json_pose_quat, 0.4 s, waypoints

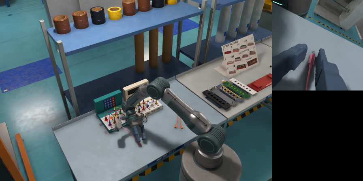R 426 219 41, -81 20 -55, 9 97 22, 24. Base. Camera -483 817 1347, 65 -42 -63, -57 -82 -3
{"arm": {"position": [0.426, 0.219, 0.041], "rotation": [0.460, 0.013, -0.880, -0.118], "gripper": 0.024}, "base": [0.000, 0.000, 0.000]}

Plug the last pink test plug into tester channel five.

{"arm": {"position": [0.417, 0.224, 0.018], "rotation": [0.459, 0.014, -0.881, -0.117], "gripper": 0.019}}
